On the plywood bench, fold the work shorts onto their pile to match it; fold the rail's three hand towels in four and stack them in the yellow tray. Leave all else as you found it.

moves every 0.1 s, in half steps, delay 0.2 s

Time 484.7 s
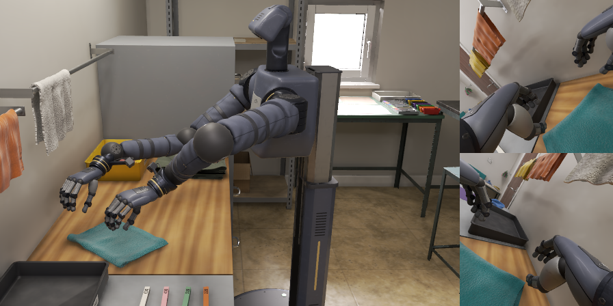C519 R385654564482587455455452425037t515521624i521573625m504573625r487574622l472575610e463628656 L422654537460589478570545555038t515480624i521427625m504427625r488426621l472425609e491581500

R506500483500498500500 L510500487500498500500
R506500487500498500500 L508498489500498500500
R505500491 L505500493
hold
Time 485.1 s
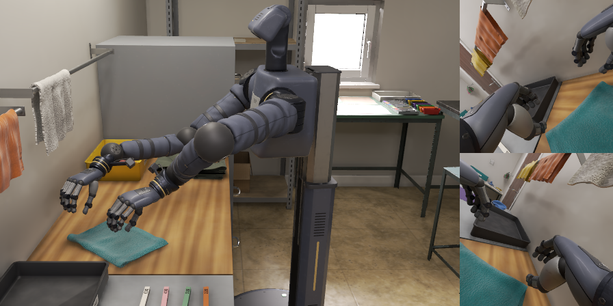C519 R387654561483587455456452424037t515521624i521573625m504573625r487574622l472575610e463627654 L424654535460589477569545556038t515480624i521427625m504427625r488426621l472425609e492580499

L500500500
hold
hold
hold
R500506500 L500506500
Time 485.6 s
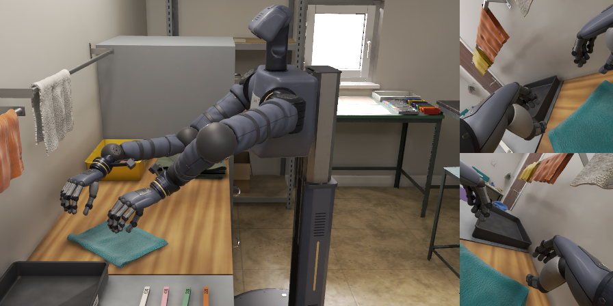C519 R388654560483587454456452424037t515521624i521573625m504573625r487574622l472575610e463627654 L425654534460589477569545557038t515480624i521427625m504427625r488426621l472425609e493580499

R500518500e500518500 L500518500e500518500
R500532500e500536500 L500532500e500534500
R500538500e500542502 L500538500e502540498
R500526500e500530500 L500528500e500530500
R500510500e500512500
